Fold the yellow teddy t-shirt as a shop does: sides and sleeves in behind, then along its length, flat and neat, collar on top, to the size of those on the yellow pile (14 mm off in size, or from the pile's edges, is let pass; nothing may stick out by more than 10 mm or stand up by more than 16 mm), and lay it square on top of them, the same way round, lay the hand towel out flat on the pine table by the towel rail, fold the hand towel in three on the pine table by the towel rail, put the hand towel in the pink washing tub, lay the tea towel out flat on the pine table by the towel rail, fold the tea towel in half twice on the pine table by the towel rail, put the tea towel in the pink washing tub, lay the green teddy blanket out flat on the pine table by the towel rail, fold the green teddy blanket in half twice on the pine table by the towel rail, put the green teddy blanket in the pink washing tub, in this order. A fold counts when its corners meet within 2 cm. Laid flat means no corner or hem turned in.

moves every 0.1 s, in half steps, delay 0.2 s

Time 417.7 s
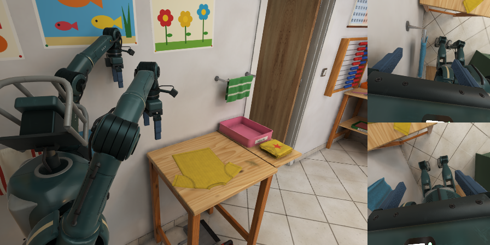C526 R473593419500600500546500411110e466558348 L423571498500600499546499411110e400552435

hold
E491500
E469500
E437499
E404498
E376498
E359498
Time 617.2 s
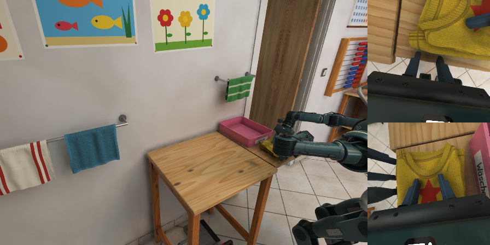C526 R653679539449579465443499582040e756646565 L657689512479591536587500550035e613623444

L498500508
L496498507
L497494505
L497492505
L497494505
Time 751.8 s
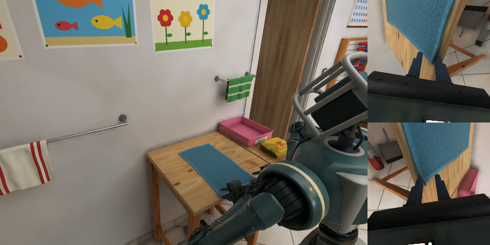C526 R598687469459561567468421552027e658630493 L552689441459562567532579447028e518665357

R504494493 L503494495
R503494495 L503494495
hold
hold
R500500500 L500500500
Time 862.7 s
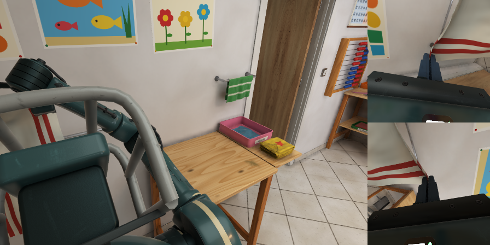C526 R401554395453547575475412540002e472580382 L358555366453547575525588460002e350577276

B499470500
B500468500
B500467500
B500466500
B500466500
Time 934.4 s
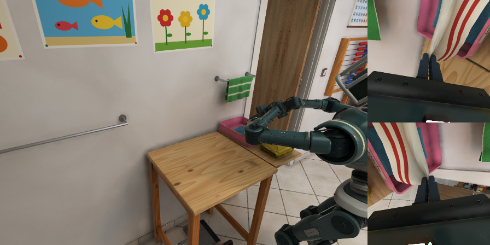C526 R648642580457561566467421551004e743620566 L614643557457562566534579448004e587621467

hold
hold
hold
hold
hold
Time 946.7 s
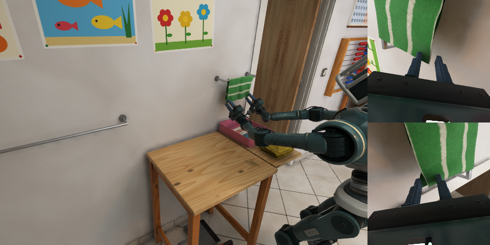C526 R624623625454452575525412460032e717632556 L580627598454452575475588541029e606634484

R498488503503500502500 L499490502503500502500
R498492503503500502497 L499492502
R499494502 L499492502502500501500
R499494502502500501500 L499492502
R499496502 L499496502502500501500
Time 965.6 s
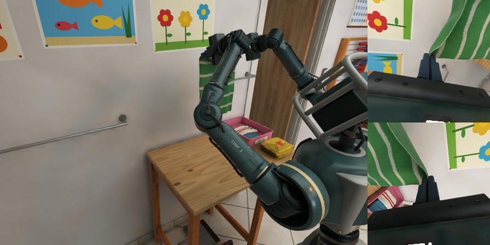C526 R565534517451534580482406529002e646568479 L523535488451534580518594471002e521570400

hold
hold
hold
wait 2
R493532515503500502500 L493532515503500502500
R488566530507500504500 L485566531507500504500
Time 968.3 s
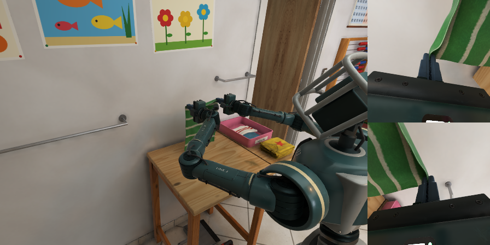C526 R553605547448504585498400503002e655617494 L508607519448504585502600496002e510618403

hold
R500500500
hold
L500500500
hold
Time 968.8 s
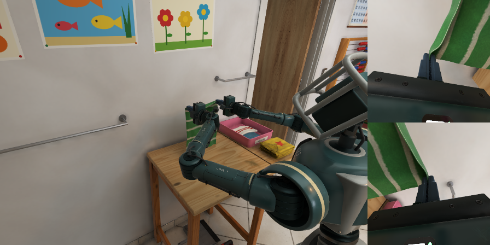C526 R553607548448504585498400503002e655619494 L509608519448503586501600497002e510618403

hold
hold
hold
hold
hold
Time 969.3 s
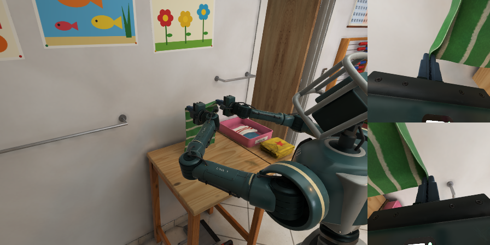C526 R553607548448504585498400503002e655619494 L509608519448503585501600497002e510618403

hold
hold
hold
hold
hold
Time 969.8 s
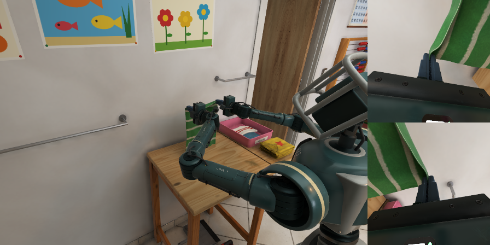C526 R553607548448504585498400503002e655619494 L509608519448503585501600497002e510618403

hold
hold
hold
R501512498 L499512497
R504522498 L500524496
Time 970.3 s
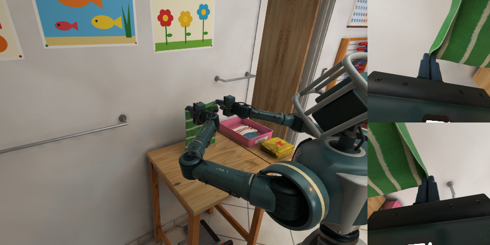C526 R553607548448504585498400503002e655619494 L509608519448503585501600497002e510618403

R505528496 L502530497
R504528493 L503528495
R509532486498500499500e512510500 L507532485497500498500
R514538478497500498500e516510501 L512536477495500497500
R517540473495500497500 L517538473495500497500
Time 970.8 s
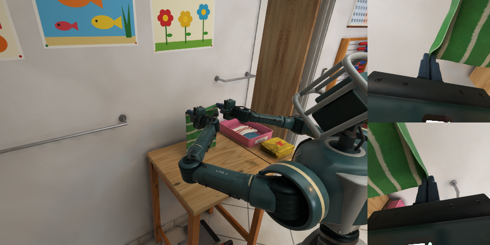C526 R554613546448504585498400504002e657622493 L509615518448504585501600497002e510622402

R519542470493500496500 L518542471493500496500
R526552459490500494500 L523554460490500494500
R532562449486500491500 L529562450488500493500
R535570444486500491500 L532568445486498491500
R535570444486500491500 L535570444485500490500e491520473
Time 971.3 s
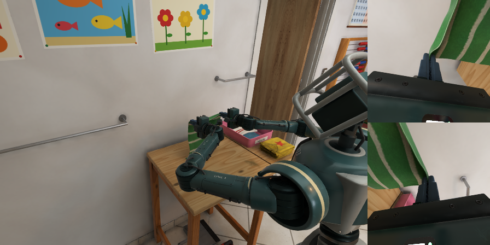C526 R560625537448512585494401510002e662626493 L514627509449512585506599489002e508626397

R535570444485502490500 L535572444485500490500e491518473
R536568442485502490500 L533570443485500490500
R537570438483500489500e525520494 L536572440483500489500
R539572437483500489500e523518493 L537570438483500489500
R540572436483500489500e521520492 L538570436482500491500
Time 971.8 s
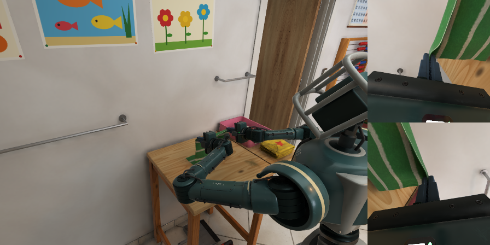C526 R569644522450528582486404524002e670633492 L524646493450528582515596476002e506633390

R540572436483500489500 L538572436482498491500
R540572436481500488500 L538572436483498489500
R540570436481500488500 L539570437483500489500
R539566435483500489500 L539568437483500489500
R539560435486502491500 L538562436485500490500e505520482
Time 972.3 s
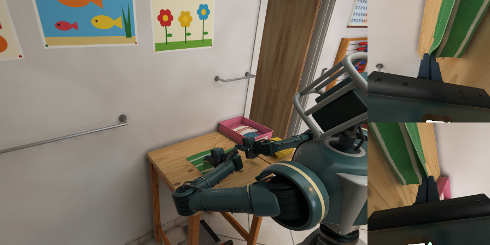C526 R580664504453545576476411539002e676639489 L534665476454545576523589462002e505640383

R540558436486502491500 L538560436485500490500
R539556437486500491500 L537558438486500491500
R534546446490500494500 L533546448489500495500
R529536454493500496500e506516490 L528534456493500496500
R524530458495500497500e505512492 L526530459495500497500
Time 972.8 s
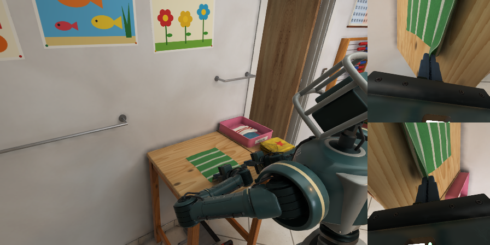C526 R591680487458558570470419550002e680647485 L544681459458558570530581450002e507647377

R523526463497500498500 L522528462497500498500
R515516476 L513518475
R505506492498500499500
hold
hold
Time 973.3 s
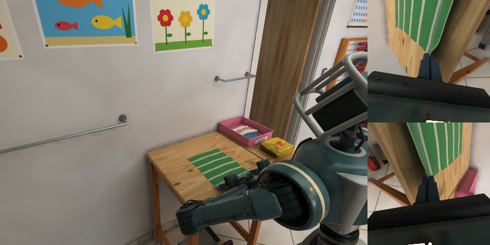C526 R596686478459561568468421552002e682651482 L550687450459561568532579448002e509651373

hold
R511510493 L511508493
R522518483 L520518484
R524518480 L522520481
R517512485 L517512485
R508508491 L510506492
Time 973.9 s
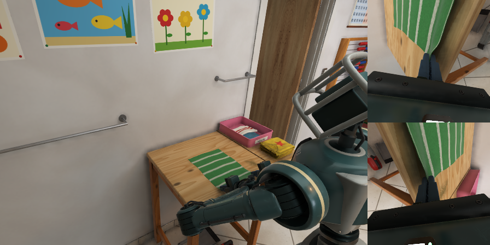C526 R598688477459562567468421553002e684652481 L552689449459561568532579448002e510653373

L502502497
hold
hold
hold
R499498502500500500510 L499500502500500500510
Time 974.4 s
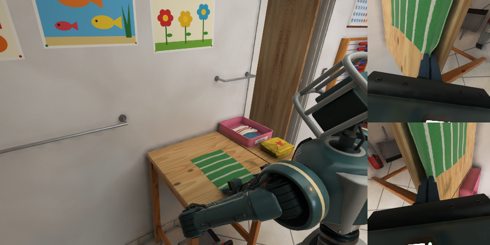C526 R600690474459561567468421552002e685653480 L554691446459561568532579448002e511655373

R499498502500500500509 L499498502500500500509
R498496503 L498496503
R500496504500500500504 L499498502498500499505
R500496504 L498496503
R499496502500500500509 L499496502500500500505
R500494496 L502496497
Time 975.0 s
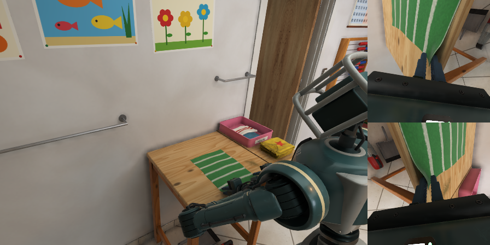C526 R600689475459562567468421552011e685652480 L553690447459561568532579448015e511654373

R504494490500500500504 L506496490500500500504
R507496488 L509496486e500500504
R509496486500500500506 L509496486500500500507
R507496488502500501500 L506494490
R506494490502500501506 L507496488502500501506
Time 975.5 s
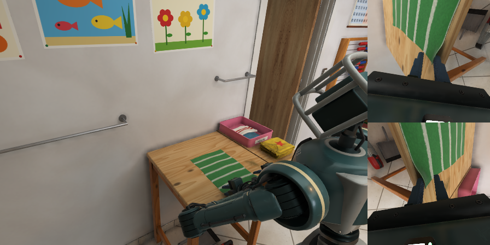C526 R601688474459562567468421552024e685653480 L554689445459562567532579448023e511654373

R505494492502500501500 L505494492
R505494492503500502506 L505494492502500501506
R506494490 L505494492503500502500
R505494492502500501500 L505494492
R503496495502500501500 L503496495
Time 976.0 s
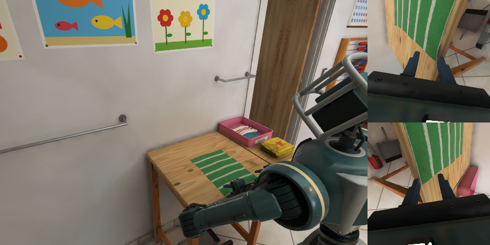C526 R603686471458560568469420551042e685654480 L556688443459560568531580449042e511655373

R501500498
hold
hold
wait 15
R503510502500500500505 L500510500500500500505
R505522503500500500509 L499522502500500500509
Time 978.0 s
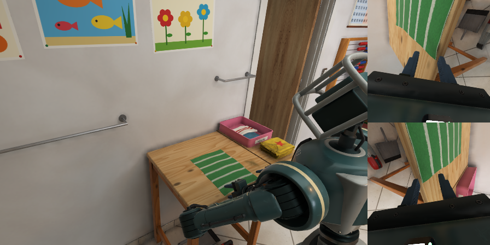C526 R603686470458559569469419550042e685654479 L557687442458559569531581450042e511656373

R507526504e508496498 L499526502
R507526504500500500505 L497526501500500500505
R506526506 L497526501
R505526503 L499526502
R503522502 L499524502
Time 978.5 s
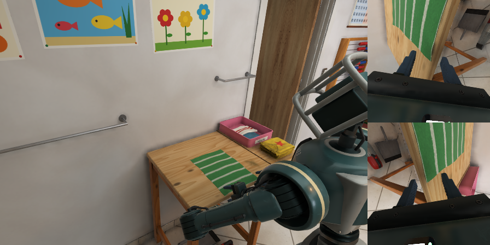C526 R605691471458558569470419550056e687654479 L556692442458559569531581450056e512657372

R501522503 L500522500
R499522502 L500520500
R500518500 L500518500
R501510498 L500512500
hold
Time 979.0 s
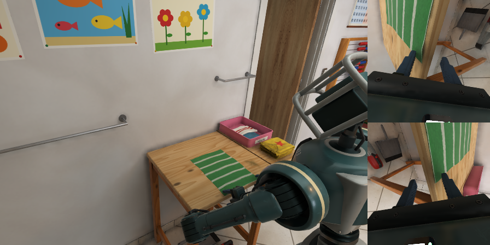C526 R605697471458559569470419550056e689655477 L556698442458559569531581450056e513658371

R500502500
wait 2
R500502500 L501504498
R501502498 L502504497
R502502497503500502500 L503504495503500502500
R502502494508500505497 L504504493507500504497
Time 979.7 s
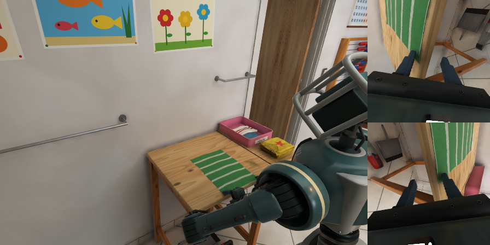C526 R605699471458559569469419550056e689656477 L556699442458558570530581450057e513659370

R502502494510500506500 L505504492508500505500e503504502
R503500495508500505497 L505504492508500505497e503504502
R503502495508500505500 L504504493508500505500
R503500495510500506500 L503504492507500504497
R504500493510500506497 L504504490507500504500
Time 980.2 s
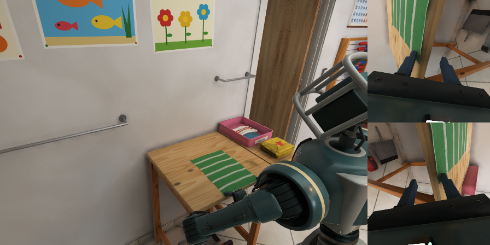C526 R606699470455552573473415544052e689657475 L557699441456551574527586457053e514660370

R503500495508500505500 L505504492507500504500
R502498497505500503500 L504504493505500503500
R500498500
hold
L500502500
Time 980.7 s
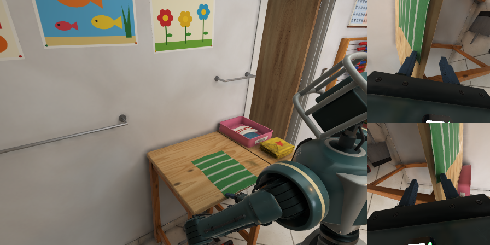C526 R607699469453544577477410537049e689659474 L558699439453543577523590463051e516662369

hold
hold
R499494502500500500491 L499498502497500501490
R498488503500500500482 L498492503497500501481
R497486505 L498488503
R497486505500500500487 L496490502498500499485
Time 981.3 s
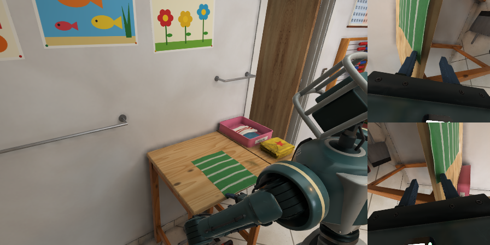C526 R607698469453544577477410537045e689659474 L558699439453543577522590463047e516662369

R497486505e495492508 L496490502
R498486503500500500492 L497490501498500499491
R498484503 L498486503
R498486503500500500495 L498486503498500499494
R498490503 L498488503
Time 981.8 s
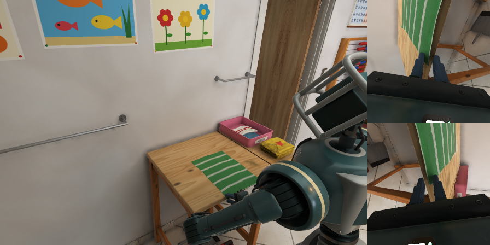C526 R606694470453544577477410537015e689657476 L557695440453544577523590463016e514660370

R499494502500500500497 L499494502500500500497
hold
R499498502500500500495 L501498503500500500495
R499498502 L499498502
L500498500500500500500
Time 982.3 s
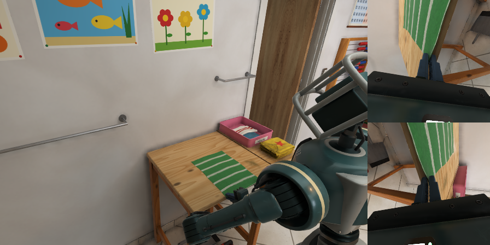C526 R606692471453544577477410537005e689657476 L557693441454544577523590462005e514660370

R500498500
hold
hold
hold
hold
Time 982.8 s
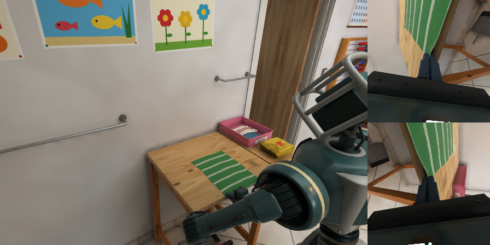C526 R606691471453544577477410537002e689657476 L557692441453544577523590463002e514660370

R498490503497500498500 L498490503497500498500
R497478505493500496500 L497478505493500496500
R496472507492500495500 L496472507492500495500
R496470507492500495500 L497472505492500495500
R495466508490500494500 L496466507490500494500
R495462508488500490500 L495462508486500491500e489478521
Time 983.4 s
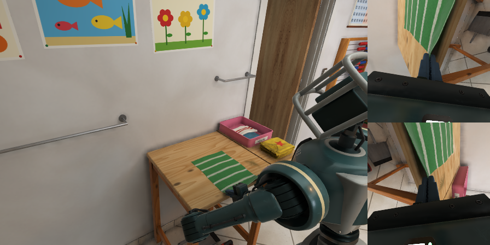C526 R605687472454549574475413542002e689655478 L556688442455549575526587458002e513658371

R495462508485500490500 L495460508485498490500
R494462510483500489500e484474521 L496460510482498491500
R493460512483502489500e481470523 L496460510480500490500
R493460512481502488500 L495458511481500488500
R495460511480500487500 L494460510481500488500
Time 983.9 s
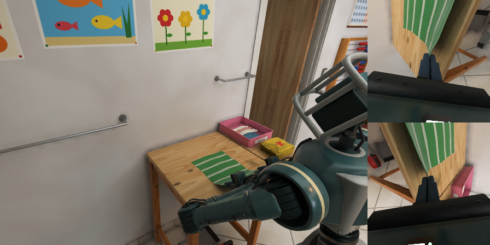C526 R603676474459562567468421553002e686650482 L555677444459562567532578447002e510653376

R497460512480500487500 L494460513480500487500
R492462521480500487500 L490462520480500487500
R485468528480500487500 L487466528480500487500
R483470532480500487500 L484470533480500487500e491460530
R481470533480500487500 L481470533480500487500e485444528
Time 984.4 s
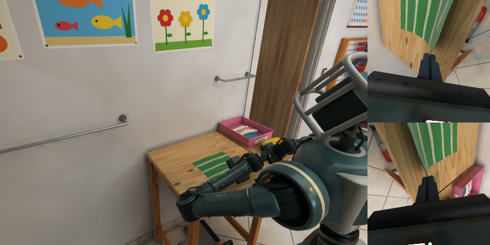C526 R601666479467577554460437566002e682642487 L553667449467577554540563434002e509647383

R478472538478500486500e483454520 L479472537480500487500e483436527
R477478544478500486500e481450519 L479476541478500486500e490446527
R476480546476500485500e477464514 L477480544476500485500e500456531
R476482542477500488500e475468510 L478482543478500486500e499452528
R484488525485500493500e486476508 L486488526486500491500
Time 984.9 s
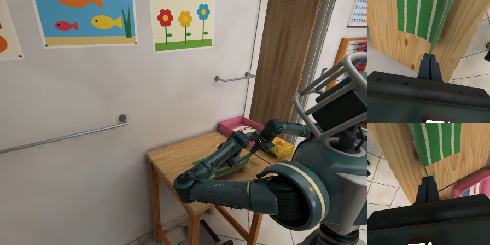C526 R596658489478590537453457577002e677632492 L548660459477590537547543423002e506633391

L495494508
R500500500
hold
hold
hold
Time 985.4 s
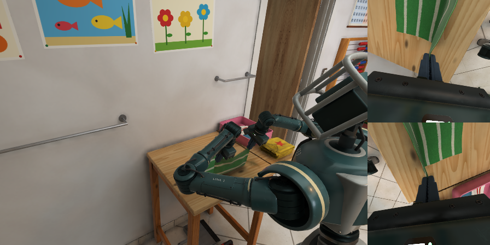C526 R593656494482594529451466580002e673627493 L545657463482594529549534420002e506627395

hold
hold
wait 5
R502488501497500498500e498482503 L500488500497502498500
R502476501493500496500e497462508 L501476498493502496500e497472505
R502470501492500495500e495454508 L499470497492500495500e496458507
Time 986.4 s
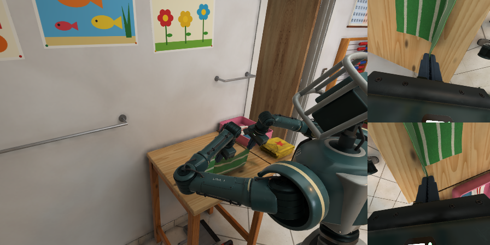C526 R593656494482594529451466580002e673627493 L545658463482594529549534420002e506627395

R503472499492500495500e496456507 L499472497492500495500e497466505
R502474501492500495500e495464504 L501474498492500495500e498472506
R500476500492500495500e493470503 L501478498492500495500e502476508
R500480500492500495500e492474502 L500478500492500495500e502474508
R500482500493500496500e492476502 L500480500493500496500e501476506
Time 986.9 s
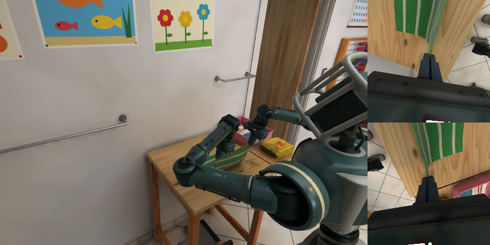C526 R593649494486596523450473582002e672617495 L545651463486596523550527418002e506619396

R500488500495500497500 L500488500495500497500e501486503
L500496500e498492499
R500500500 Le500498500
hold
hold
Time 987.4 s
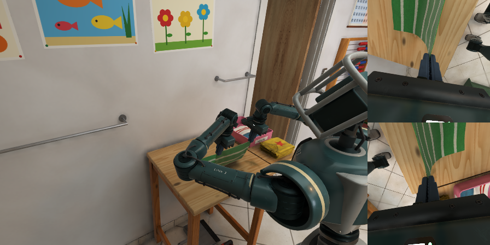C526 R593645494489598517449479584002e671612495 L545647463490598517551520416002e506614398

hold
hold
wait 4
R505502492503500502500 L505502492503500502500e494490491
R512506481507500504500 L512504481507500504500e489480484
R515506476508500505500 L513504475508500505500e488486481
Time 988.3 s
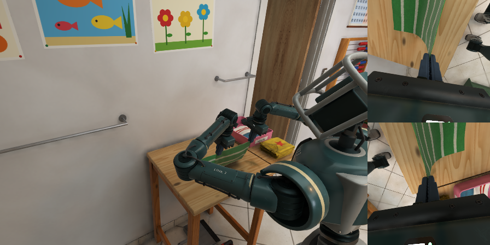C526 R593645494489598517449479584002e671612495 L545647463490598518551520416002e506614398

R515506476508500505500 L515506476507500504500
R515508476507500504500 L514510478507498504500
R514512478507500504500 L514512478507500504500
R514512478508500503500 L514512478507500504500
R514510478508500503500 L511510479507500504500
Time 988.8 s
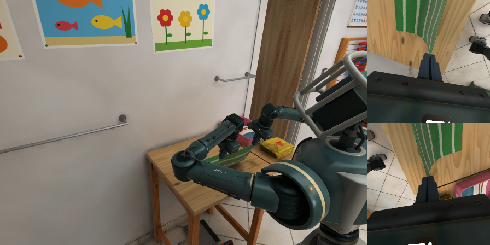C526 R597647488485596524450471582002e675613495 L549649457485596524550529418002e504612394

R509506486 L507506485
L503502495502500501500
R500500500500500500500
hold
hold
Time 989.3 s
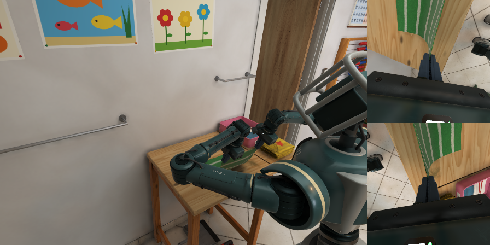C526 R599649484483594529451466580002e677614495 L551651453482594529549534420002e503613392

R493506512495500497500 L495506508495500497500
R486512522490500494500 L488514519490500494500
R482516524488500493500 L485516524488500493500
R481516523488500493500 L485514524490500494500
R480516528488500493500 L482514529490500494500
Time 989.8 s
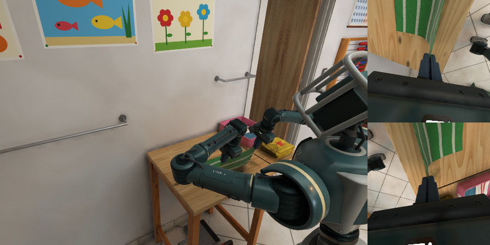C526 R598651487485596525450471582002e676614495 L549653456485596524550528418002e503614393

R477516533487500494500 L479516534488500493500
R475516536489500495500 L479516537488500493500
R475516536490500494500 L478516538490500494500
R474522538490500494500 L477522537490500494500
R473530540492500495500 L476532539492500495500
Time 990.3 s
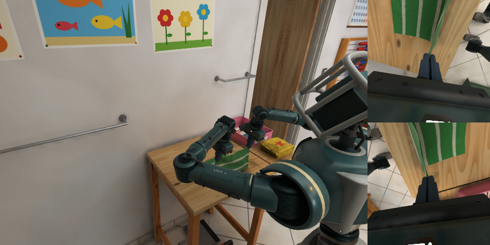C526 R591655495491599514449484584002e670616495 L544657464492599514551516416002e506616397

R474536541493500496500 L476536539493500496500
R474536541493500496500 L476536539493500496500
R474538538495500497500 L477538537495500497500
R474540538497500498500 L477542537497500498500
R477542537497500498500 L477542537497500498500
